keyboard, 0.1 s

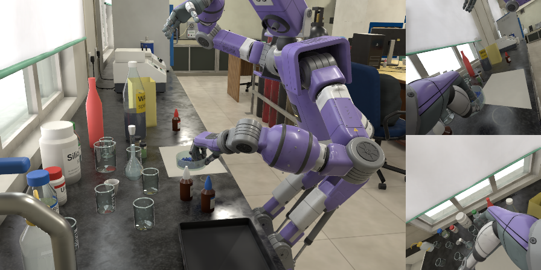R -73 35 1261, -4 57 -82, -91 32 26, 96, tips 15 -12 123, 21 106 124, 4 106 125, -13 107 122. L 13 414 997, -18 89 42, 74 40 -54, 0, tips 17 -39 124, 21 -54 126, 5 -48 122, -13 -51 122. Camera 1302, 1 32 95, 100 -2 0

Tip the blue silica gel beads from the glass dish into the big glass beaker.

L> a21 r8 s6 k1
